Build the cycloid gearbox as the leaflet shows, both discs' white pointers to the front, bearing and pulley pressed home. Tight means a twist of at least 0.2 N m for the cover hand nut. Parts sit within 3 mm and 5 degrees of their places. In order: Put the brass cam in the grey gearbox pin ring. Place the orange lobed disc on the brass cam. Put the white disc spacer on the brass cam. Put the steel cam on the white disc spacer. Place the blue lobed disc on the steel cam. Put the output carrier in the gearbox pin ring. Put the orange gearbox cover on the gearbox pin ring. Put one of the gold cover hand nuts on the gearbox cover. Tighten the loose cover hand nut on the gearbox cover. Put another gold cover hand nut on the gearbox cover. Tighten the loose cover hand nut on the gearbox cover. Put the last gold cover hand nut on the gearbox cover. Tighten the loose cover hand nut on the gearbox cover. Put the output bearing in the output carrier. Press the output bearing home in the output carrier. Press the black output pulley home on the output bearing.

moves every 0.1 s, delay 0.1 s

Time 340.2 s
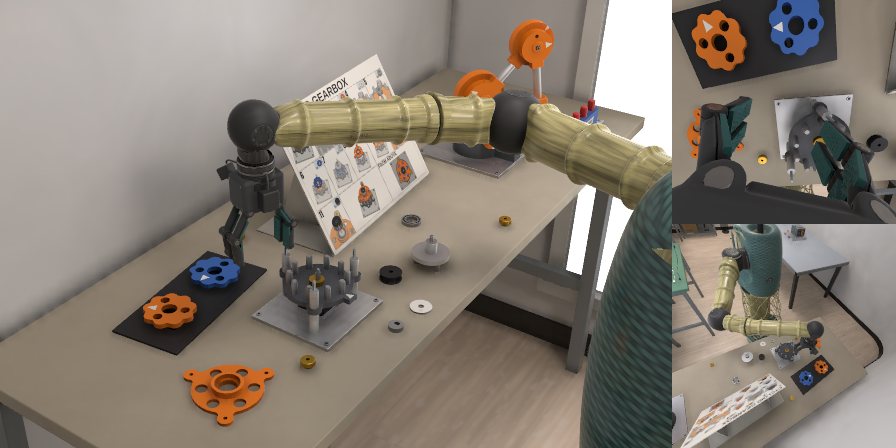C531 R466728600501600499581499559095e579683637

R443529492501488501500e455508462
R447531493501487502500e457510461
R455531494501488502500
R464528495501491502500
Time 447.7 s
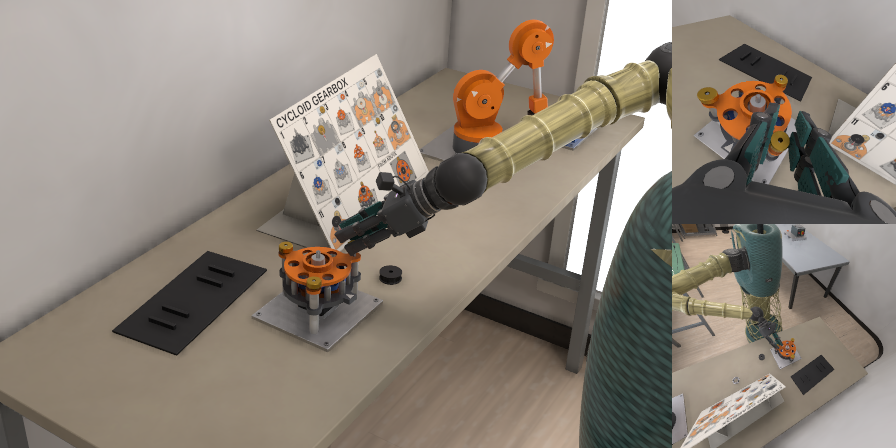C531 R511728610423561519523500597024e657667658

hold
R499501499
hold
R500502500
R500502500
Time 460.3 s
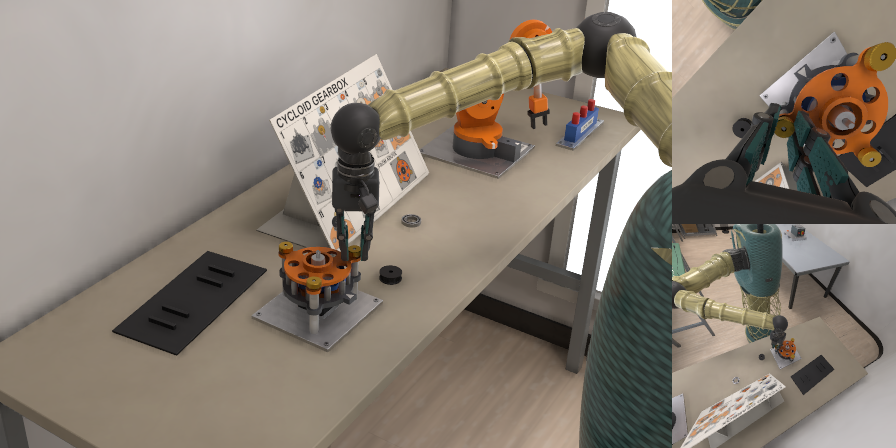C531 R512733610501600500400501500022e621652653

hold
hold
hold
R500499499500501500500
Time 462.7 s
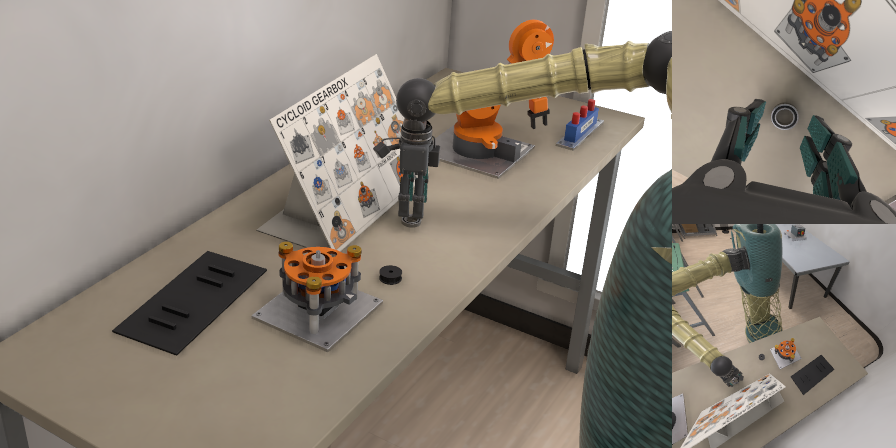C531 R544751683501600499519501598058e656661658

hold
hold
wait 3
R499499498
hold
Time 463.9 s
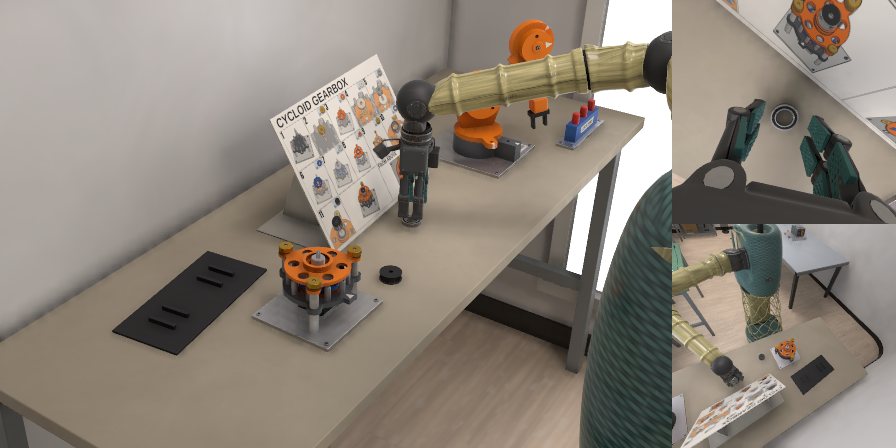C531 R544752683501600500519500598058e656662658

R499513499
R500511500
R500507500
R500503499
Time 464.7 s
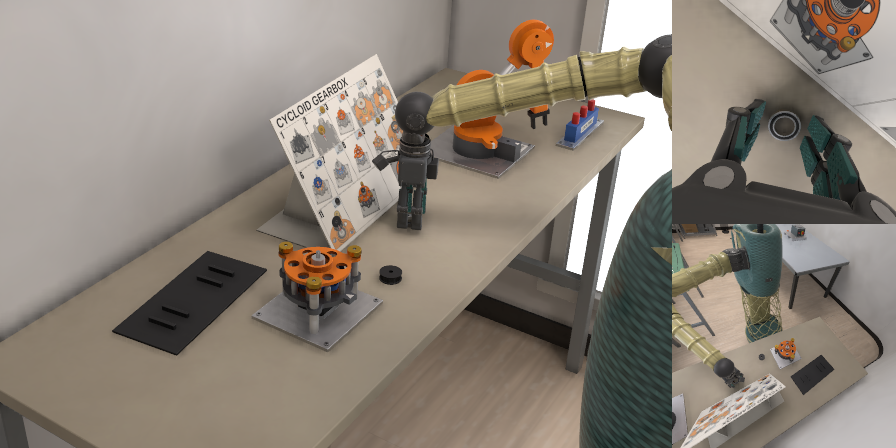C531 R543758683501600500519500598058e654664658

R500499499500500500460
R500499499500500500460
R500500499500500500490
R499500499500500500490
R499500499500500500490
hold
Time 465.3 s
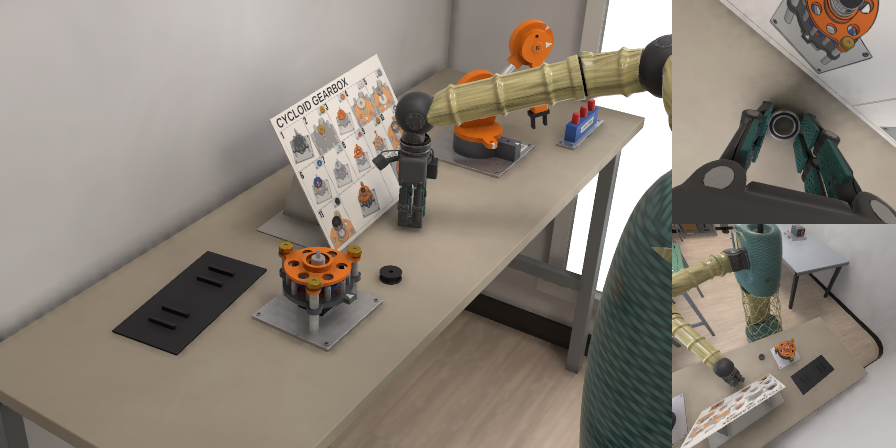C531 R543758683501600500519500598039e654663658

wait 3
R499494498500501500500
R497486495
R493477488500502500500
R489470480500503500500e499491499
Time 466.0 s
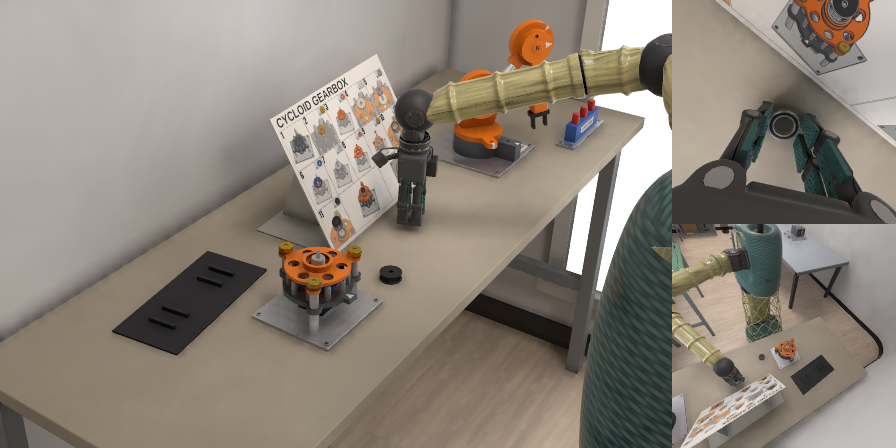C531 R543755682501600499520500598039e654662658

R482465470500504500500e493489499
R477464462500504499500e486487499
R473466455500504499500e480483498
R471470451500504500500e477485498
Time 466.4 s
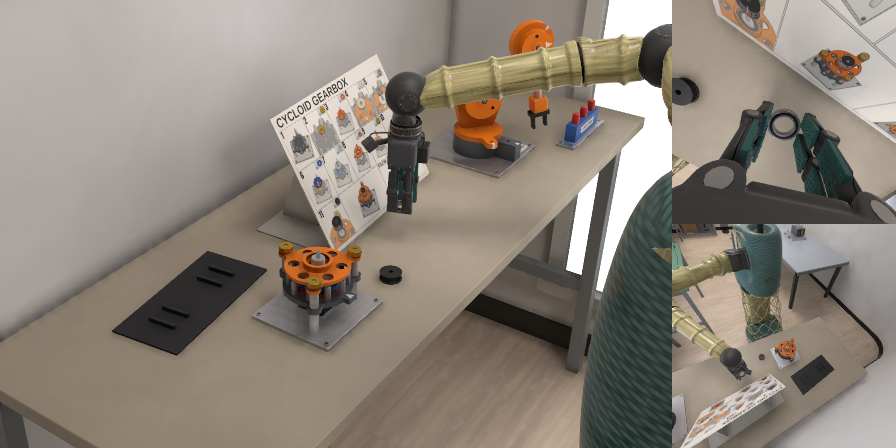C531 R536741670501600500525500597039e652657657

R470474450500504500500e473485497
R469478449499504500500e469485496
R467481447499504500500e466487495
R467481446499504500500
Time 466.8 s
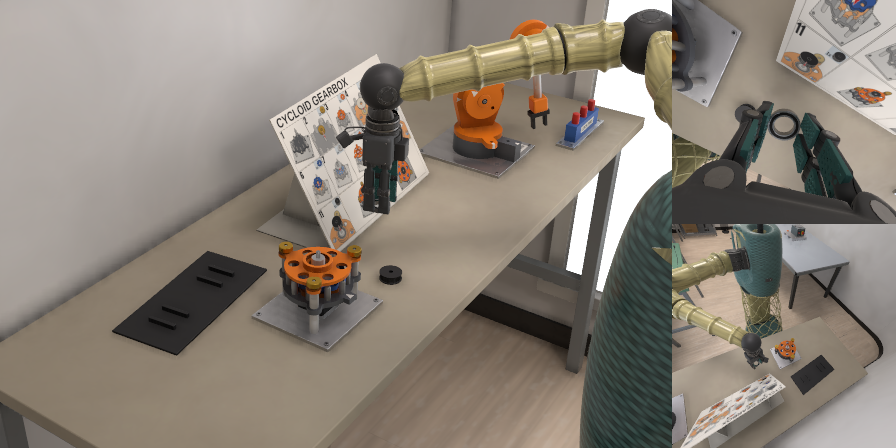C531 R523730648501600500532499595039e640651656

R467484446500504500500
R467488446500504500500
R468493446499504500500
R469497449499505500500e459495488
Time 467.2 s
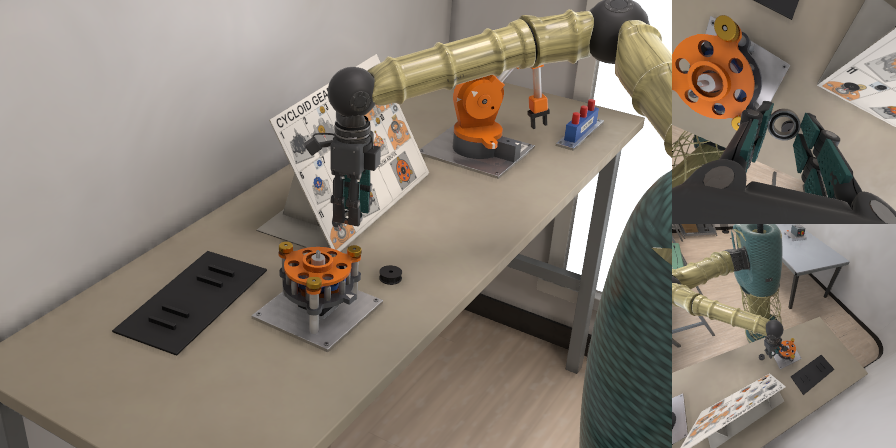C531 R509723625502600500537499593039e622644652

R474502457500505501500e466500490
R480506467500503501500
R488508478499502500500
R493508488
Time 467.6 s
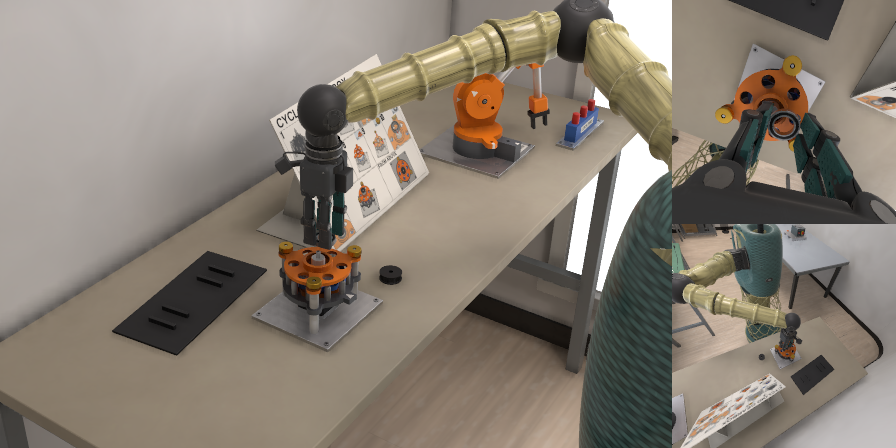C531 R497723606501600500543499590039e607643647

R497505495
hold
hold
hold
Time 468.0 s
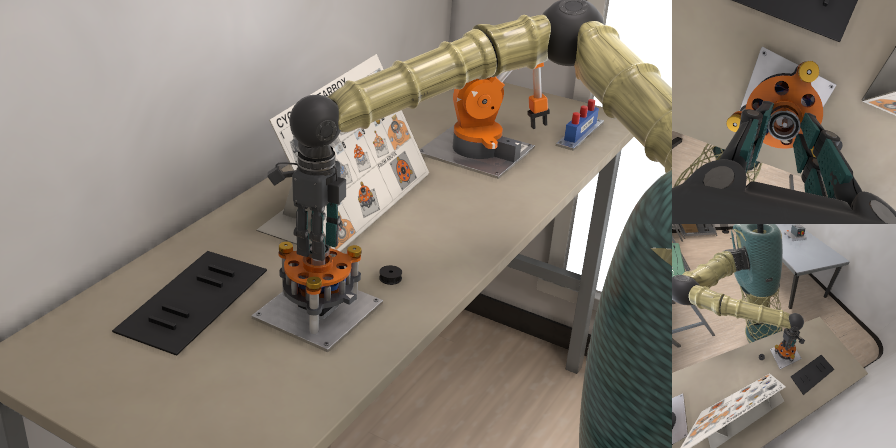C531 R495726603502600499544500590039e604643646

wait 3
R500500500
R501500501
hold
R500499499
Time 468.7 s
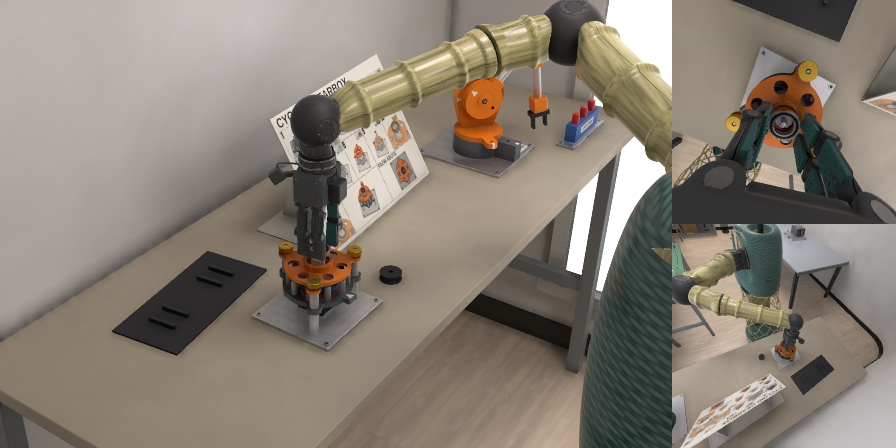C531 R496726603502600499544500590039e604643646

R499500499
R499502499
R500505500
R500508500501500501500
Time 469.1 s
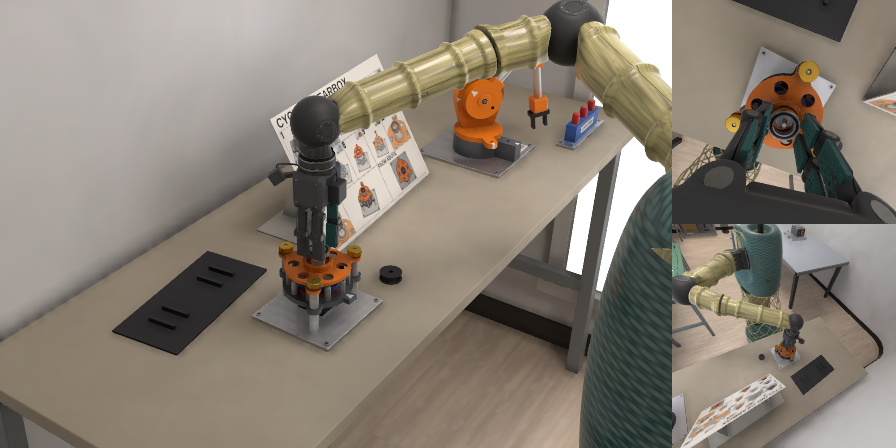C531 R495727603502600499544500590039e604644646

R500508500
R500506499
R500503499
hold
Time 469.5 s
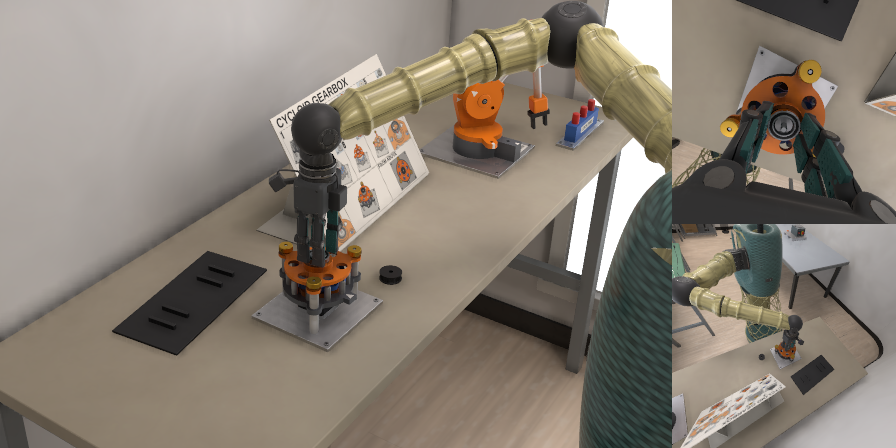C531 R495729603501600500544499590039e604645646

hold
R500501500499500500510
R500501500499500500508
hold
hold
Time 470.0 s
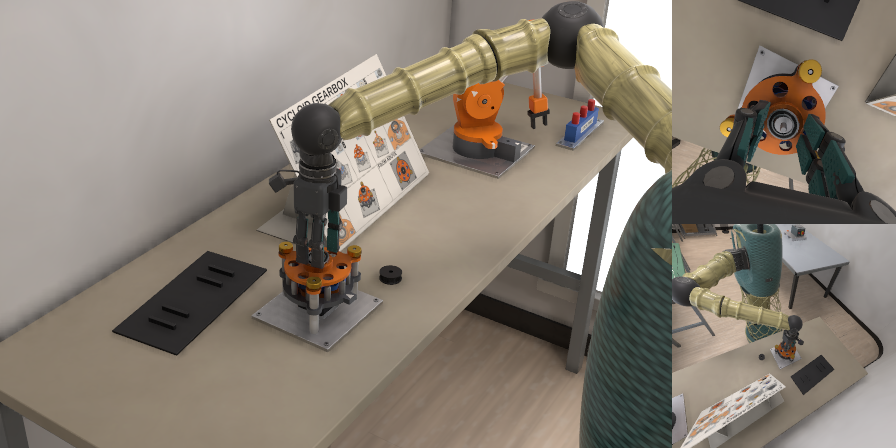C531 R495730603501600500544500590047e604645646

R500499499500500500497
R500497499
R500496499501500500489
R500497500
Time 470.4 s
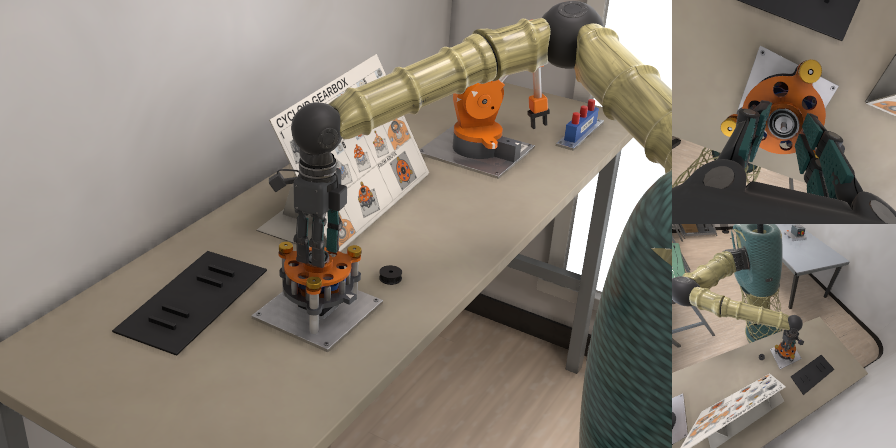C531 R495729603501600500544500590041e604645646

R500500499500500500493
R500504499
R500507499
R500508500
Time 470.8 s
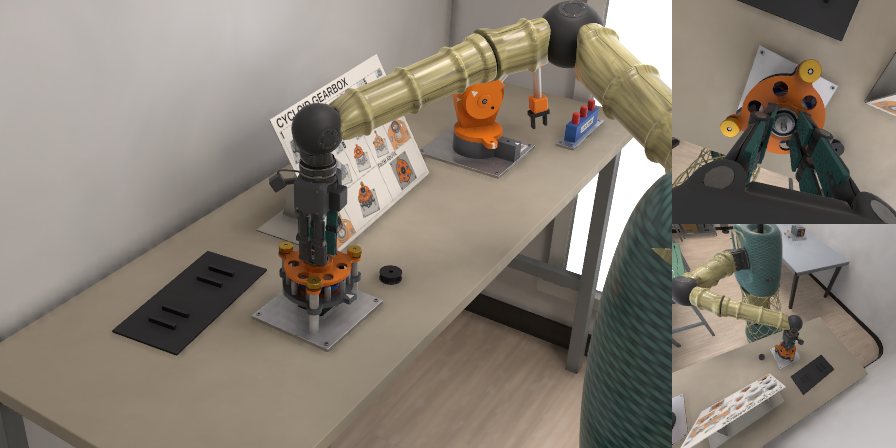C531 R495730603501600500544500590027e604644646

R500508500
R500511500
R500513500
R500514500
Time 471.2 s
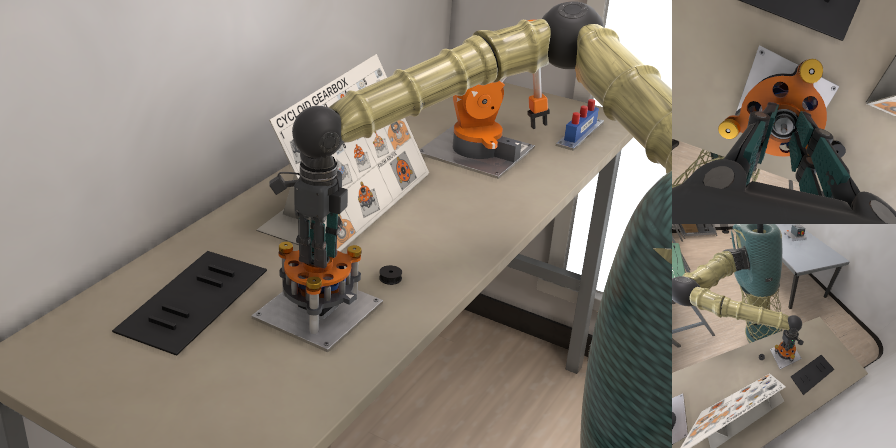C531 R495731603500600500544500590027e603645646

hold
hold
R500509500
R501501501501501500505
R505488504504501504500
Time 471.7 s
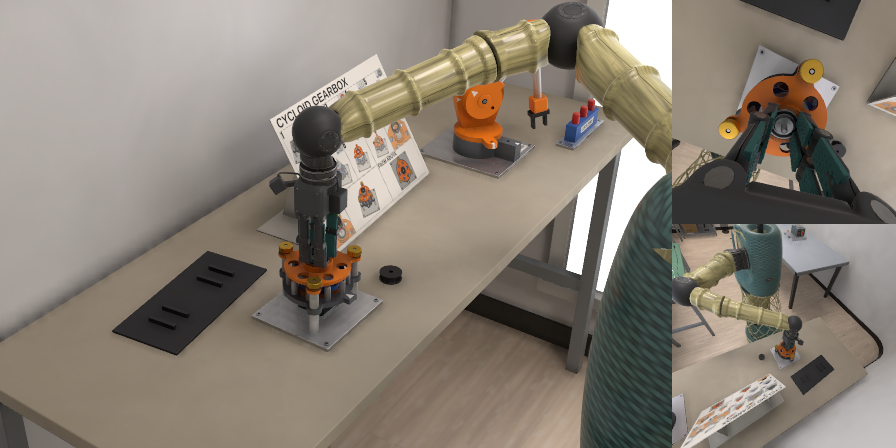C531 R495731603500600500544500590027e603645646

R510473508507502509514e526487506
R520464515511503515500e545483510
R529467522514504520513
R537479530515505523500
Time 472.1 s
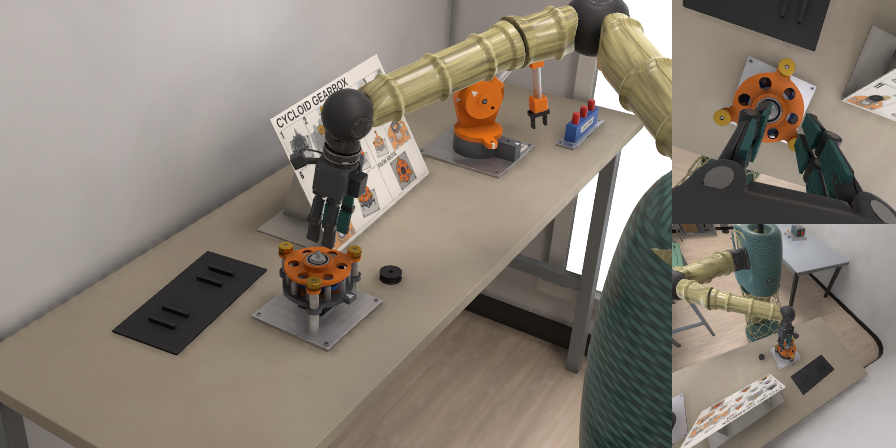C531 R502719608484598513548497588046e615640649

R543494534516506525508e578512514
R541511533515505524500e573523512
R537525529513504522500e560521506
R529539523511503519500e545531505
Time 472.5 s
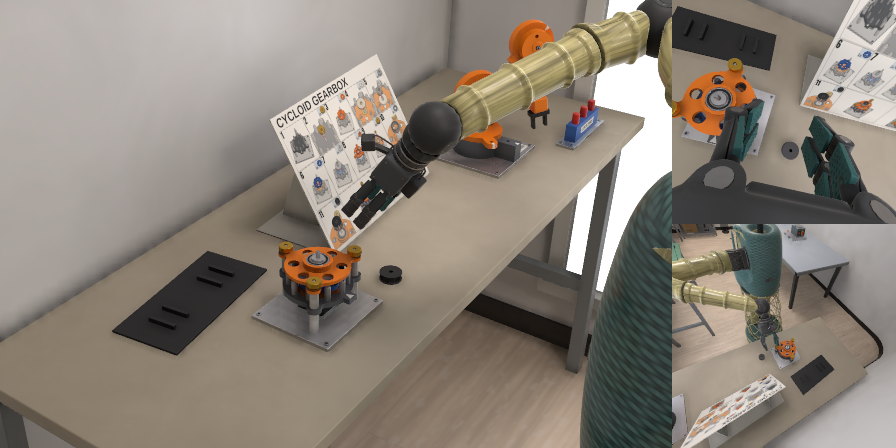C531 R519719622452580535556497583062e647643655

R524549518510502516500
R517552513507502512500
R511549509505501509500
R505538504503501505500
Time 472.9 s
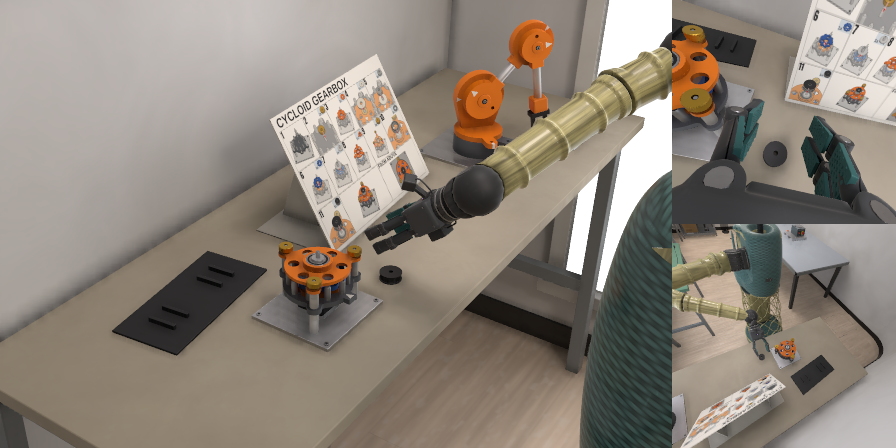C531 R528739629437563546559500581062e662658657

R503526501
R501513500
R500505500
R499501499
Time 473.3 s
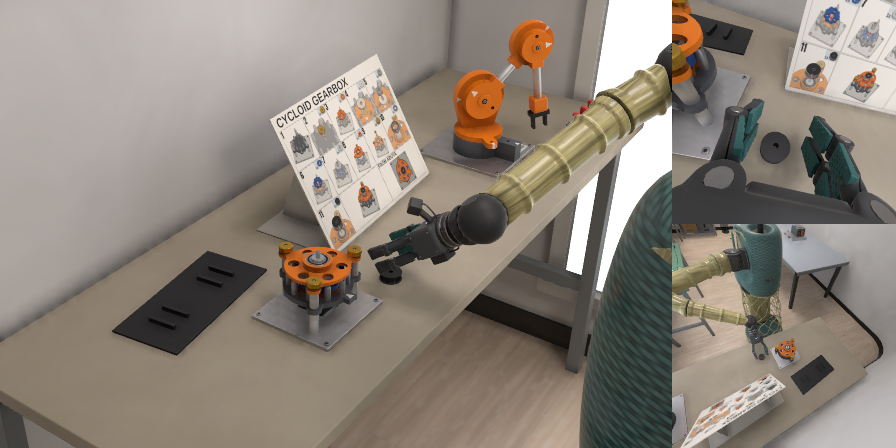C531 R530748630436560548560500580062e662665657

hold
hold
hold
R499503500
R499507500
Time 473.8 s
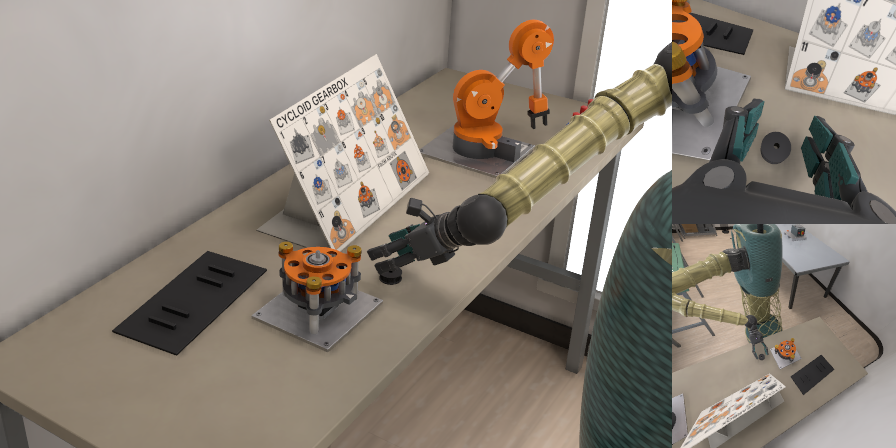C531 R529748630436561548560500580062e661665657

R499511499
R499513499
R499512500
R500509500
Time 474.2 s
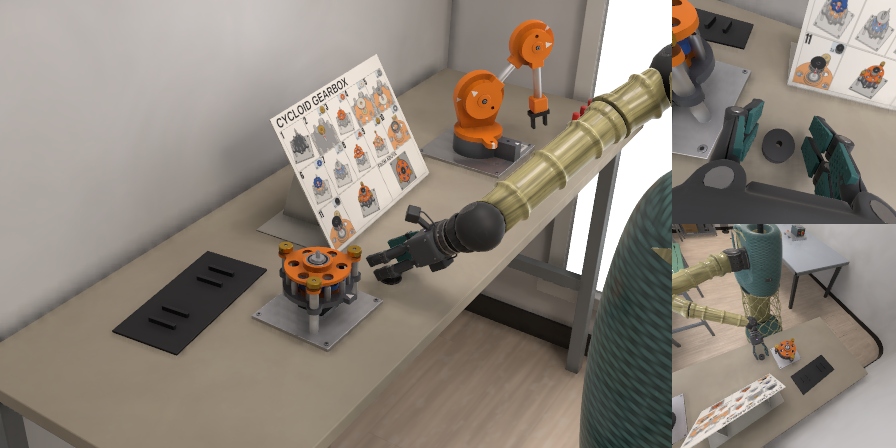C531 R529753630436561548560500580062e660667658

hold
hold
R500500499501500500460
R500500499501500500460
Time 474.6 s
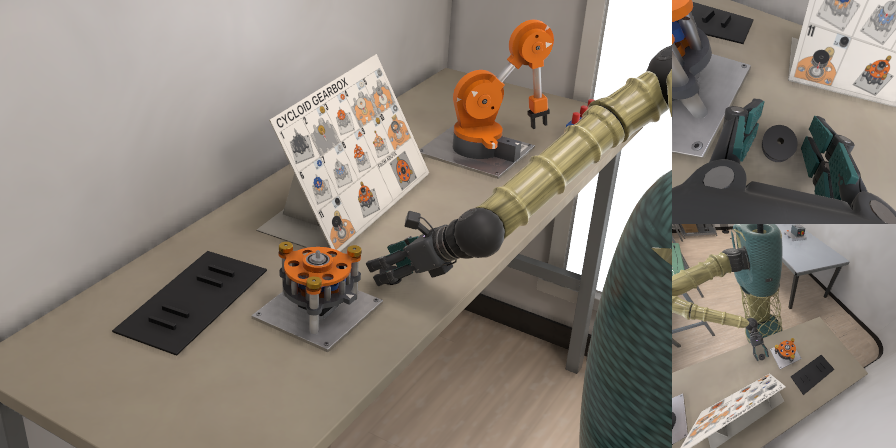C531 R529755630436561548560500580062e659668658

R499500499500500500460
R500499500500500500460
R500499500
hold
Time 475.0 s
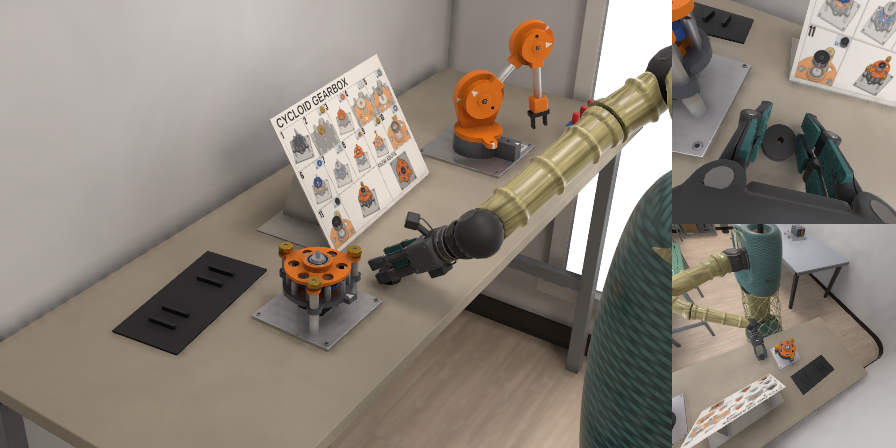C531 R529755630436560548560499580041e659668658

hold
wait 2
R500492499
R499483499
R497469497500499500500
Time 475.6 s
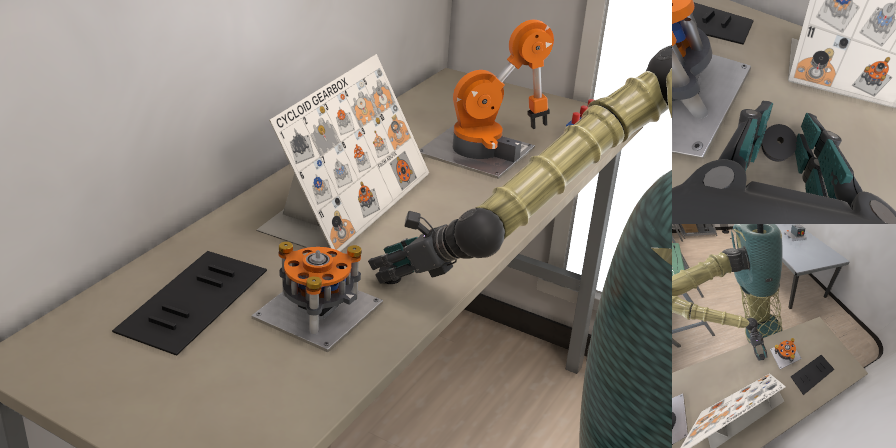C531 R529754630436560548560499580041e659668658

R494457495500498500500
R489447490500497500500
R482442485500496500500
R473446478500495499500e479472497
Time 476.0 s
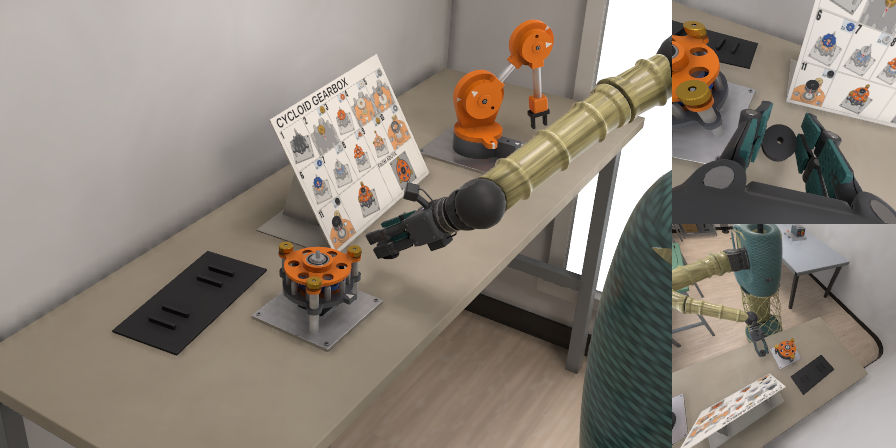C531 R526737628434560546557500582041e662659657

R464455472500494499500
R458471468500494500500
R454485465501493501500
R457499466501493501500
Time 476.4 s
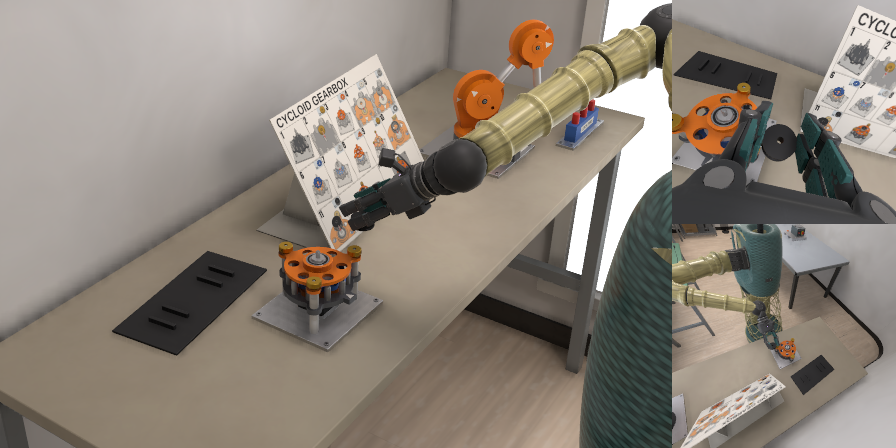C531 R512718617432561540550499586041e648647656

R464508471500494500500
R474511479500495500500
R484511488500497501500
R494507495
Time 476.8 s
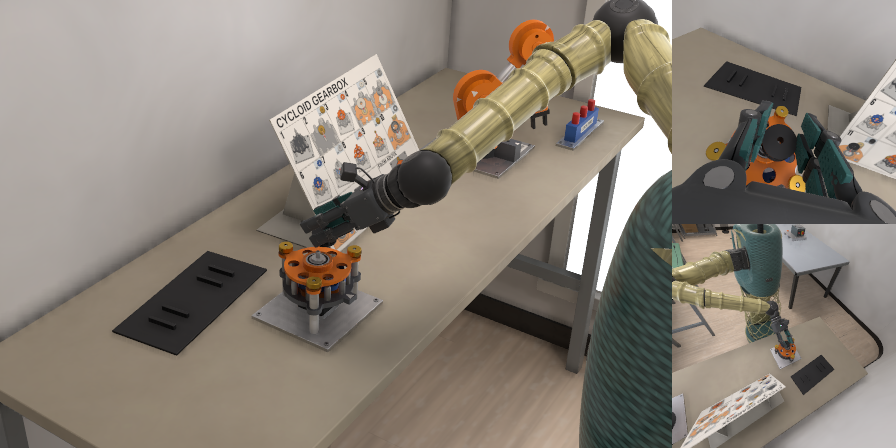C531 R496719604428561535543498590041e627645653

hold
hold
R500501500
R500503500
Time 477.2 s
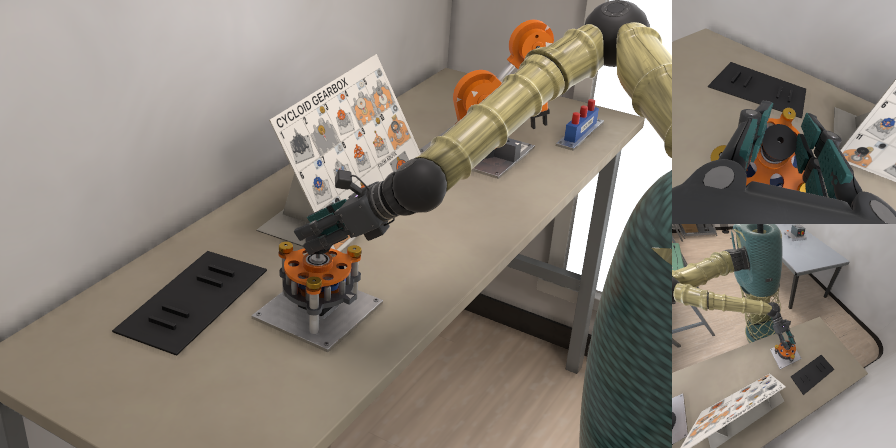C531 R495721603427560534542499591041e625646653

R500506500
R500507500
R500506499
R500504500
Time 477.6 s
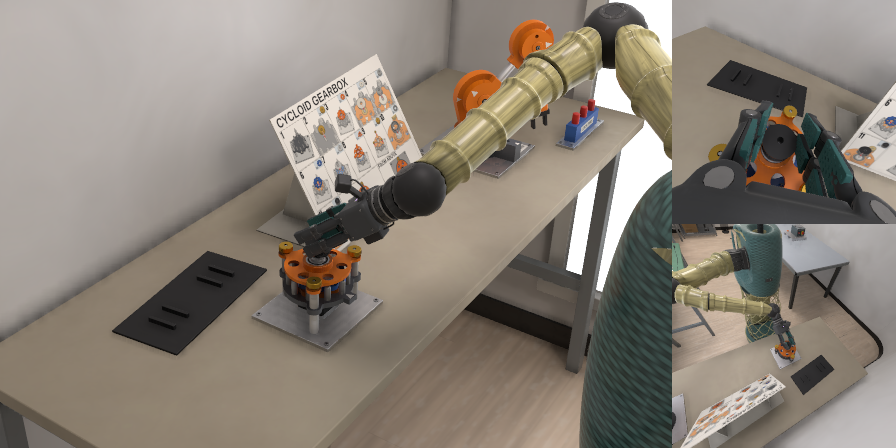C531 R494723603427560534542499591041e625648653

hold
hold
R500499499
hold
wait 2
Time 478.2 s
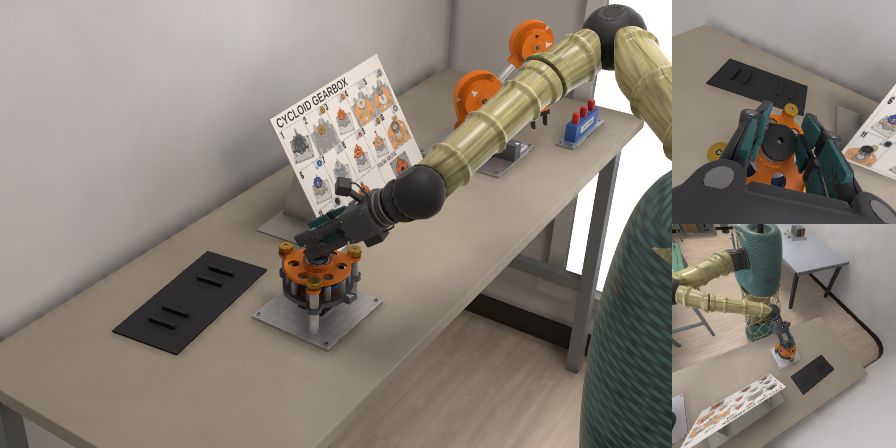C531 R495724603427560534542499591041e625648653

R500502499
R500505499
R500507500
R500508500
R500508500
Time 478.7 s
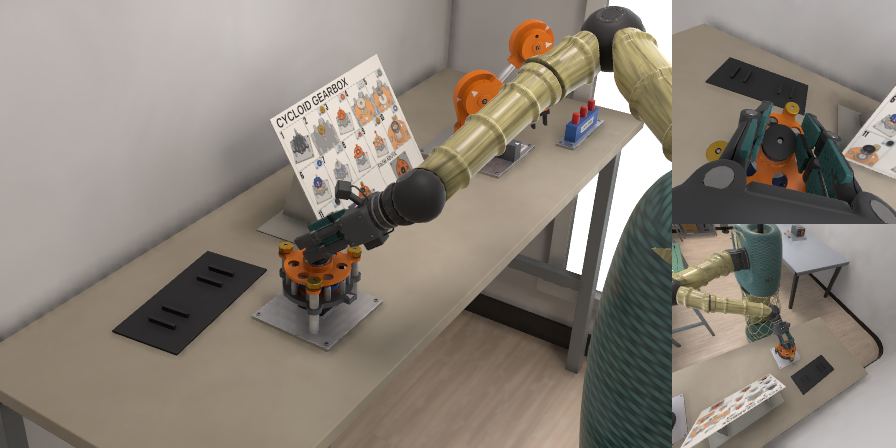C531 R494726603427560534542499591041e624649653

R500509500499500499500
R500510500
hold
hold
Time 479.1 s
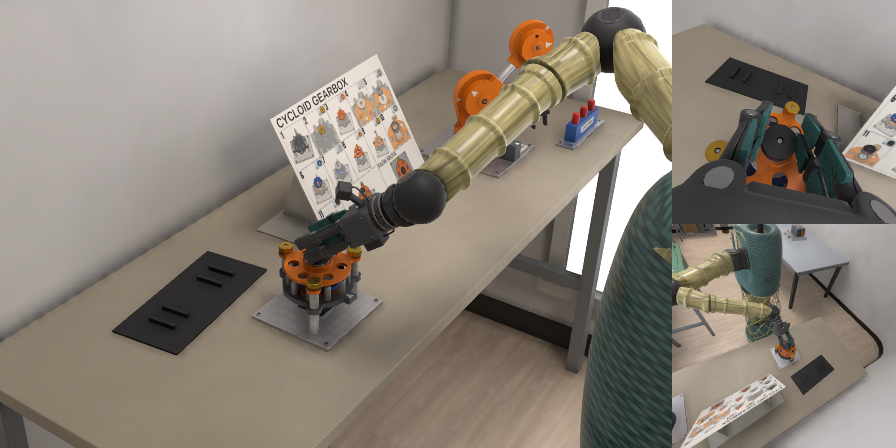C531 R495726603427559534542499591041e624650653

R499505500
R499502500
R500499499
R500496499
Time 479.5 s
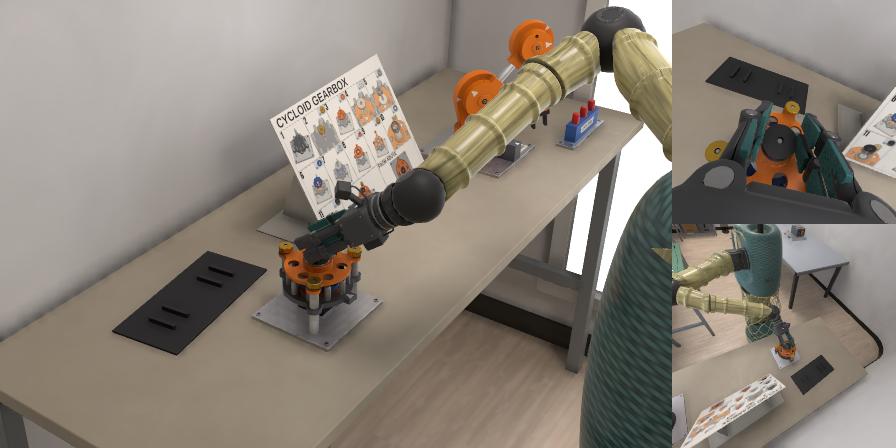C531 R494726603428560534542499591041e624649653

R500495499
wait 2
R500499500
R500501500500500500529
hold
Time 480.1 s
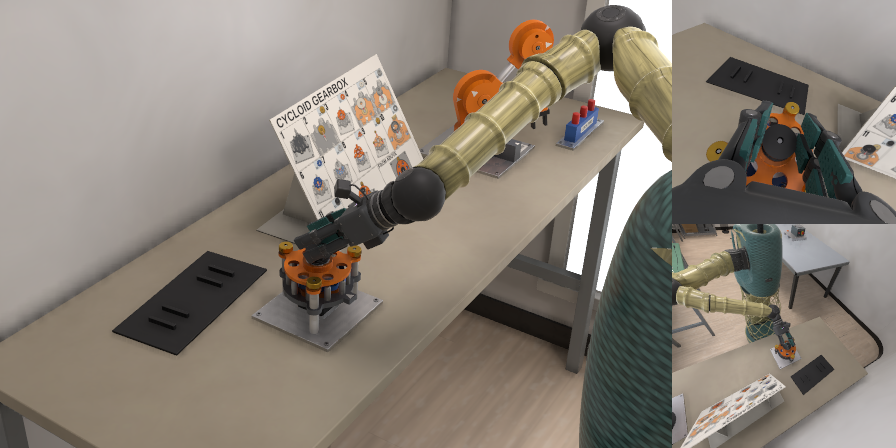C531 R494726603428560534542499591041e624649653

R500501499
hold
R500500499
R500495499
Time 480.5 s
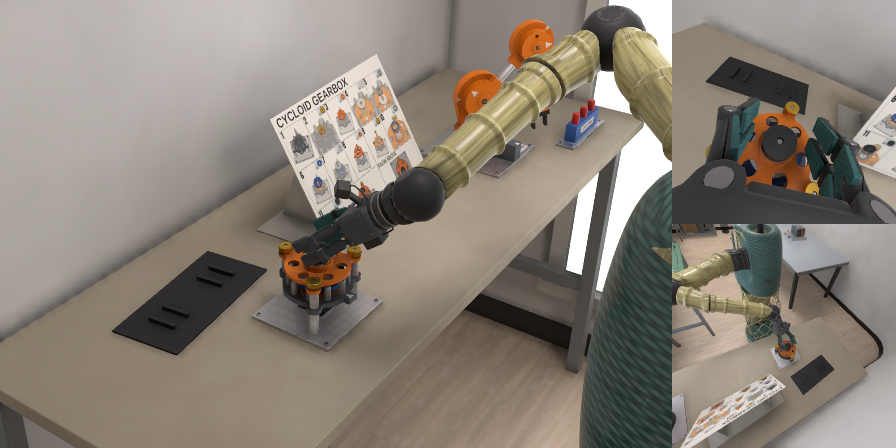C531 R494726603428560534542499591070e624649653

R501489499500500500503
R504480498
R508471496500500500511e512487499
R515465492
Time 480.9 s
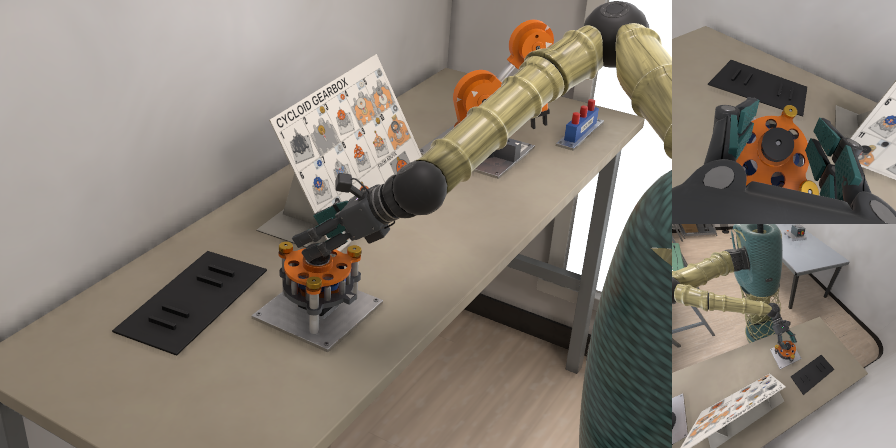C531 R495721603428560534542499591073e626646653

R522464489500500500507
R525468487
R525475487
R519484490
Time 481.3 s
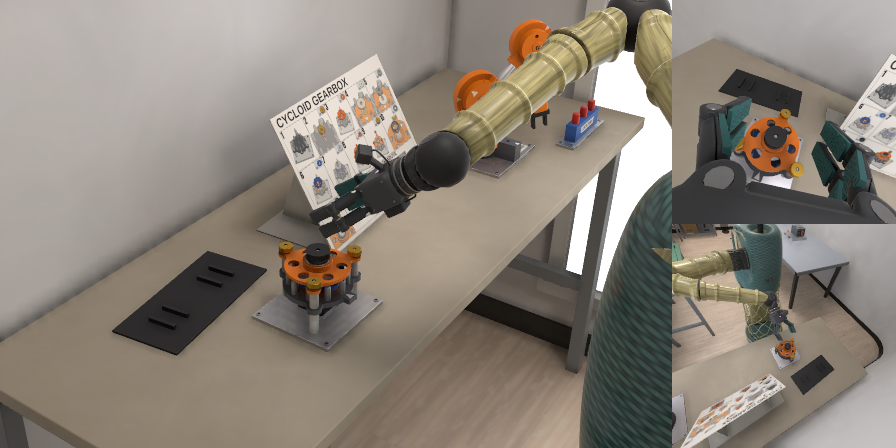C531 R504706598427560534542499591088e635638653

R513490493
hold
R501499499
hold
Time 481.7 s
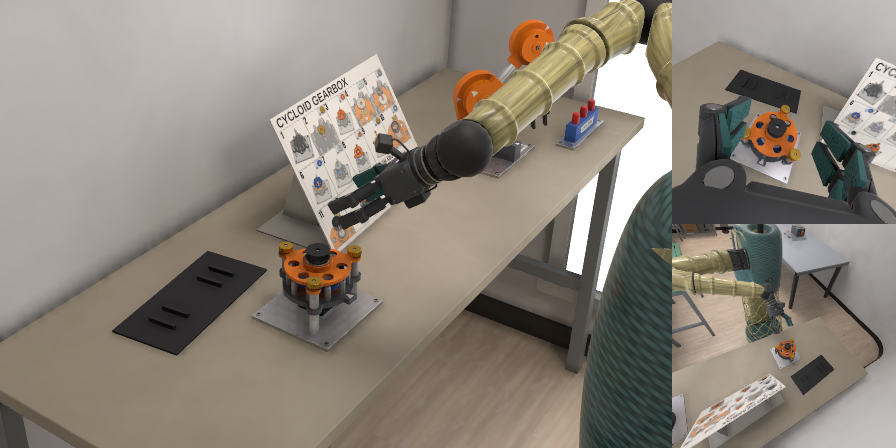C531 R510701595427560534542499591088e639636652

hold
hold
hold
hold
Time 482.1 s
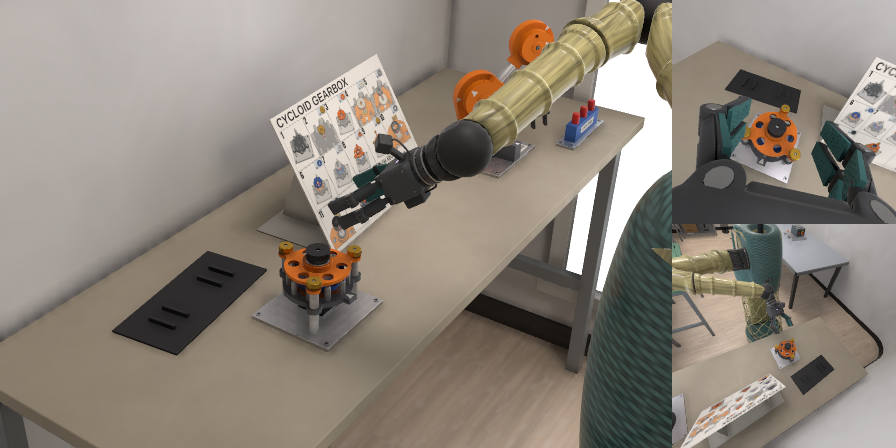C531 R510701595428560534542499591088e639636652

hold
hold
hold
hold
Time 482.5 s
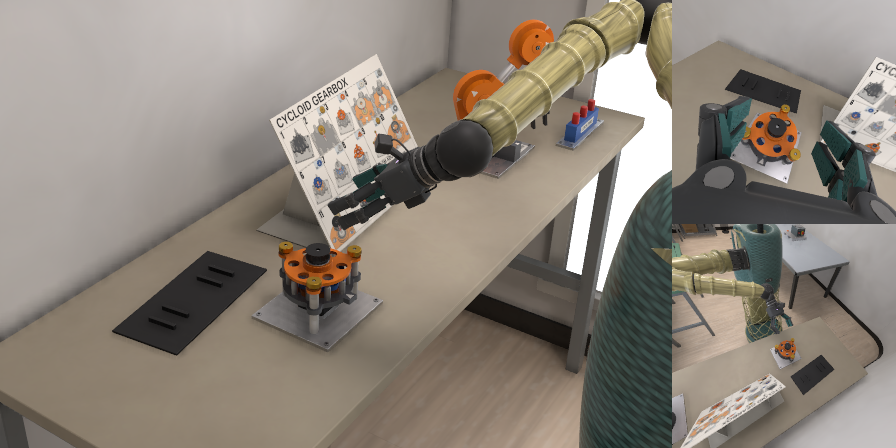C531 R510701595428560534542499591088e639636652

done
